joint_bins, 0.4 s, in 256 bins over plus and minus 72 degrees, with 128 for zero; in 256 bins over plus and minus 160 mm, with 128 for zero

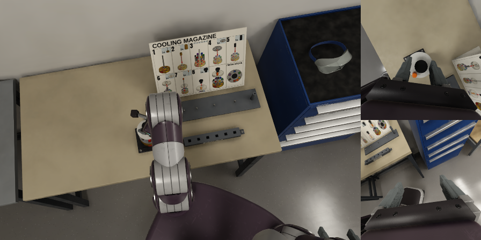R joints 94 19 28 130 57 45 13, 180 -363 249, 61 30 -73, 33 -94 -10, 94. L joints 30 10 51 111 -106 24 -17, 283 417 189, 1 46 -89, 100 -2 0, 46. Torso joints 874. Base. Camera -31 126 1396, 31 13 -94, 40 -92 0

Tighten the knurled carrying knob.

128 128 128 128 128 128 128 255 137 155 84 142 181 114 95 126 128 128 128 128
